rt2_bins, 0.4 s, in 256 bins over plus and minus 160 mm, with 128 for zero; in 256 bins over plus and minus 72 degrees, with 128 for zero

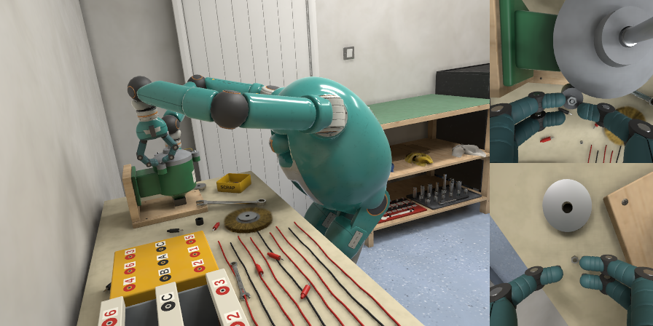R 516 -152 829, -1 0 -100, 39 92 -1, 18, tips 0 -18 130, 12 17 130, -12 17 130. L 576 85 987, -6 -11 -99, -100 -5 7, 13, tips 0 15 130, 12 -15 131, -12 -14 130. Base. Camera 577 1176 1282, -23 -93 -29, -96 27 -12

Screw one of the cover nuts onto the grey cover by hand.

0 128 128 128 128 128 128 218 128 128 128 128 128 128 128 128 128 124 125 129 136 135 217 230 128 128 128 128 128 128 128 128 128 128 128 128
